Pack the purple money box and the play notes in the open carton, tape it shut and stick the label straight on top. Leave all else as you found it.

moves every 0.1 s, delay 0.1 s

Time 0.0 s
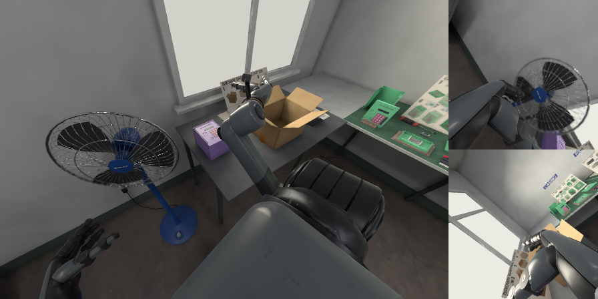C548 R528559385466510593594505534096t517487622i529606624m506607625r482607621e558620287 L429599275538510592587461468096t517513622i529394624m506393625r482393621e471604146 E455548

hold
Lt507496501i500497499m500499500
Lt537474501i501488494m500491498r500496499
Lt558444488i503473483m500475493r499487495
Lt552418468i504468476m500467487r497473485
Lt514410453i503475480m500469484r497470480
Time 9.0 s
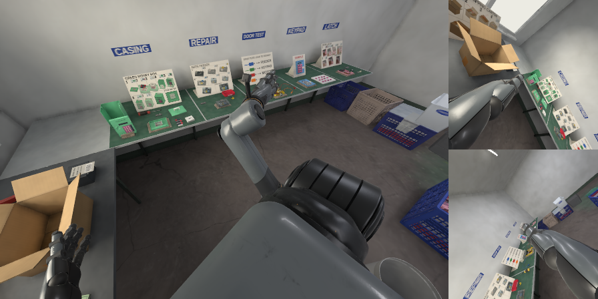C548 R528559385466510593594505534027t558603574i533640600m506653601r478644597e558620286 L429599275538510592587461468027t559397574i533360600m506348601r478356597e470604146 E455548

B571499499
B572499500
B572499501
B572500501
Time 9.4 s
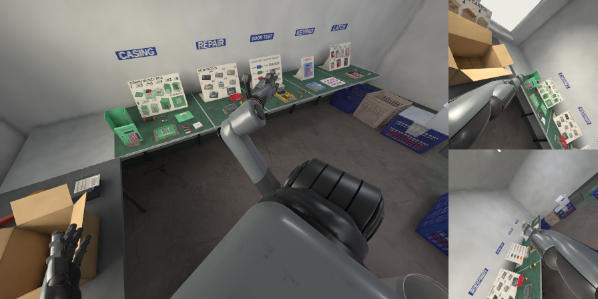C548 R528559385466510593594505534027t558603574i533640600m506653601r478644597e558620286 L429599275538510592587461468027t559397574i533360600m506348601r478356597e471604146 E455548

B571500502
B570500501
B568500500
B565500500
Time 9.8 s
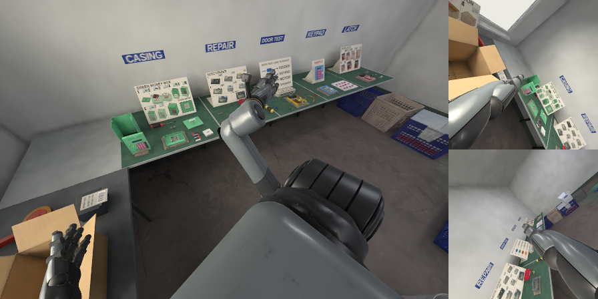C548 R528559385466510593594505534027t558603574i533640600m506653601r478644597e558620286 L429599275538510592587461468027t559397574i533360600m506348601r478356597e471604146 E455548

B561500500
B558500500
B553500500
B548500500
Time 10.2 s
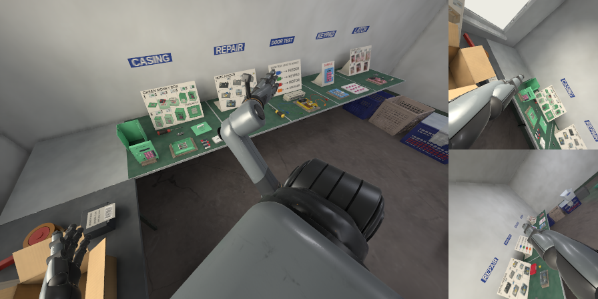C548 R528559385466510593594505534027t558603574i533640600m506653601r478644597e558620286 L429599275538510592586461468027t559397574i533360600m506348601r478356597e471604145 E455548

B543500500
B538500500
B531500500
B525500500
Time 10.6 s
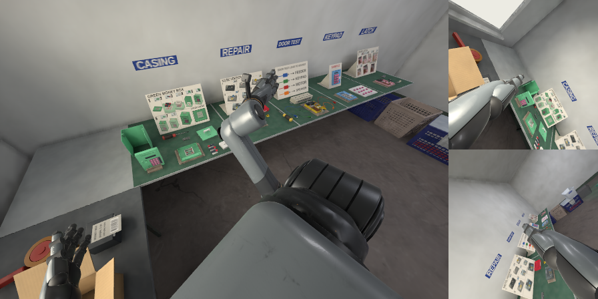C548 R528559385466510593594505534027t558603574i533640600m506653601r478644597e558620286 L429599275538510592586461468027t559397574i533360600m506348601r478356597e471604145 E455548

B518500500
B511500500
B505500500
B501500502
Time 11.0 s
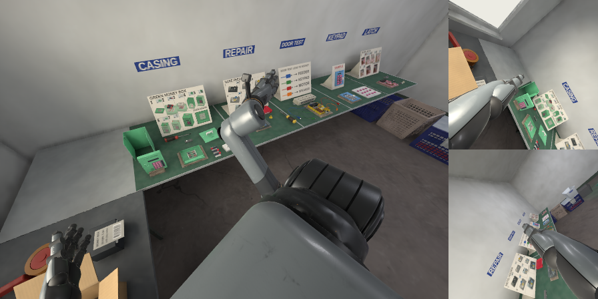C548 R528559385466510593594505534027t558603574i533640600m506653601r478644597e558620286 L429599275538510592586461468027t559397574i533360600m506348601r478356597e471604145 E455548

B500500507
B500500514
B500500521
R498500501 B500500526
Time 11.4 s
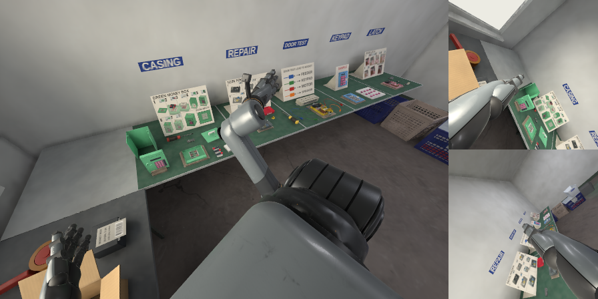C548 R528559385466510593594505534027t558603574i533640600m506653601r478644597e558620286 L429599275538510592587461468027t559397574i533360600m506348601r478356597e470604146 E455548

B500500530
L500500499 B500500535
B500500540
R499500500 B500500545
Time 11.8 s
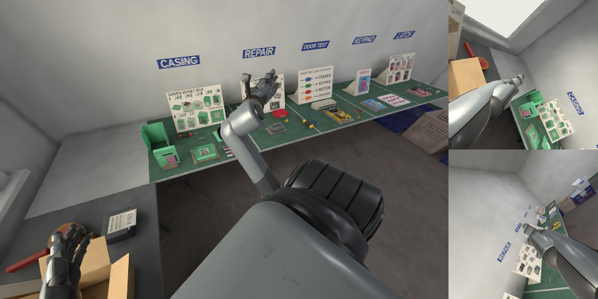C548 R528559385466510593594505534027t558603574i533640600m506653601r478644597e558620287 L429599275538510592587461468027t559397574i533360600m506348601r478356597e470604146 E455548

B499500549
R499500500 L499500500 B499500554
B500500558
B500500562
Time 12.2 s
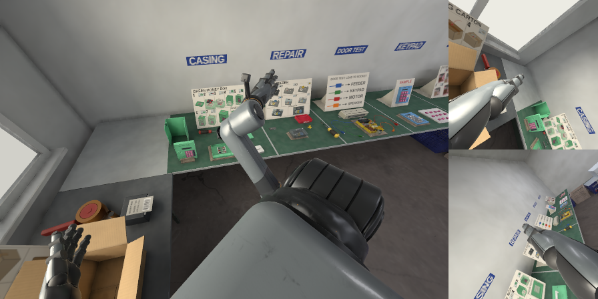C548 R527559386466510593594505534027t558603574i533640600m506653601r478644597e557620287 L428599275538510592587461468027t559397574i533360600m506348601r478356597e470604146 E455548

B500500566
R499500500 B500500570
L500500499 B500500573
B500500576
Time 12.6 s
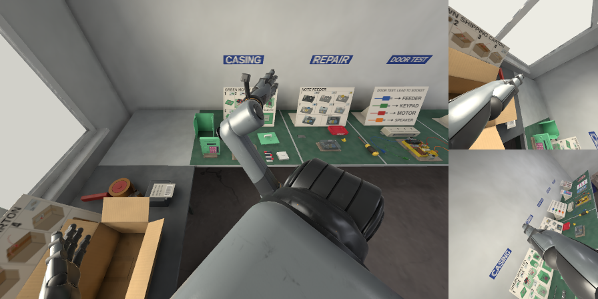C548 R527559385466510593594505534027t558603574i533640600m506653601r478644597e557620287 L428599275538510592587461468027t559397574i533360600m506348601r478356597e470604145 E455548

B500500578
B500500581
B500500583
B500500584
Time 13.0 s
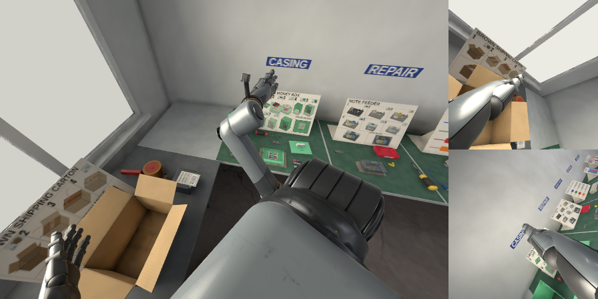C548 R527559386466510593594505534027t558603574i533640600m506653601r478644597e557620287 L428599275538510592587461468027t559397574i533360600m506348601r478356597e470603145 E455548

B500500585
B500500586
B500500587
B500500587
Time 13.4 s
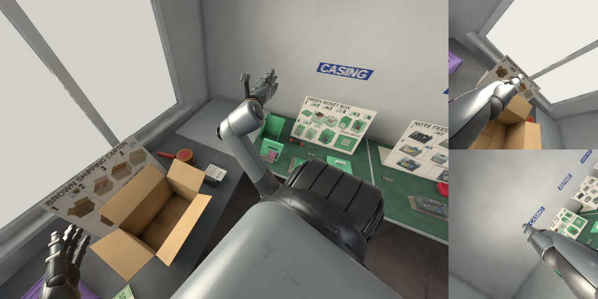C548 R527559386466510593594505534027t558603574i533640600m506653601r478644597e557620287 L428599275538510592587461468027t559397574i533360600m506348601r478356597e470603145 E455548

B500500586
B500500585
B500500584
B500500583
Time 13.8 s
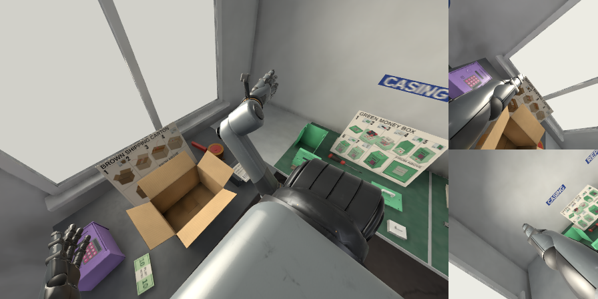C548 R527559386466510593594505534027t558603574i533640600m506653601r478644597e557620287 L428599275538510592587461468027t559397574i533360600m506348601r478356597e470603145 E455548

B500500581
B499500579
B499500576
B500500574
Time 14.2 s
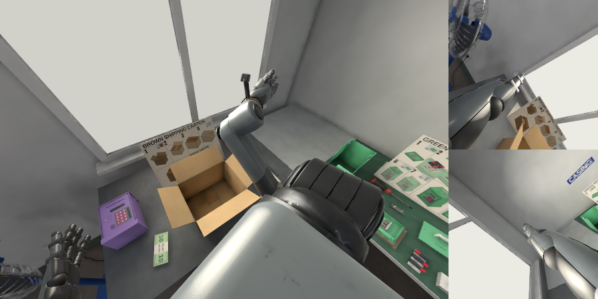C548 R527559386466510593594505534027t558603574i533640600m506653601r478644597e557620287 L429599275538510592587461468027t559397574i533360600m506348601r478356597e471603145 E455548

B500500570
B500500566
B500500562
B500500559
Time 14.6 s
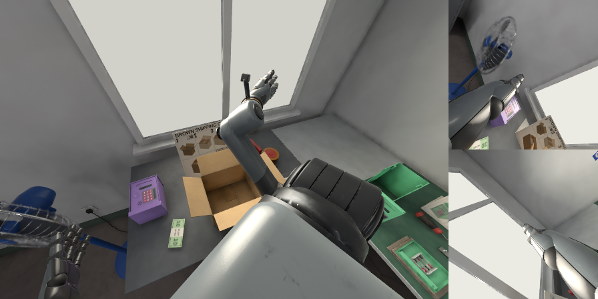C548 R527559386466510593594505534027t558603574i533640600m506653601r478644597e557620287 L429599275538510592587461468027t559397574i533360600m506348601r478356597e471603145 E455548

B500500555
B500500550
R501500500 B500500544
L500500501 B500500539
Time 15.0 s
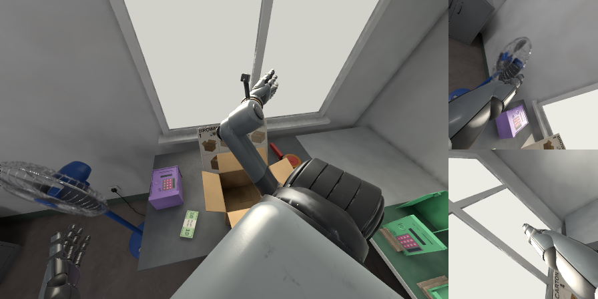C548 R527559386466510593594505534027t558603574i533640600m506653601r478644597e558620287 L429599275538510592587461468027t559397574i533360600m506348601r478356597e471603145 E455548

R501500500 B500500535
B500500530
B500500524
R501500500 B500500519
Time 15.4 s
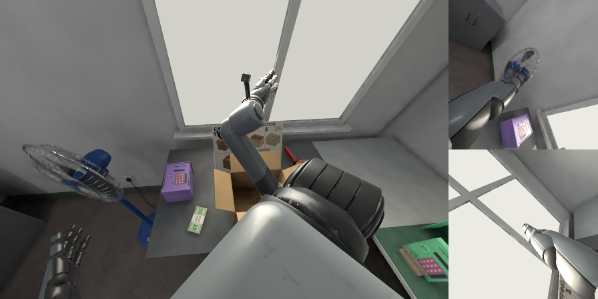C548 R527559385466510593594505534027t558603574i533640600m506653601r478644597e558620287 L428599275538510592587461468027t559397574i533360600m506348601r478356597e470604146 E455548

L501500500 B500500513
R501500500 L501500501 B500500508
hold
hold
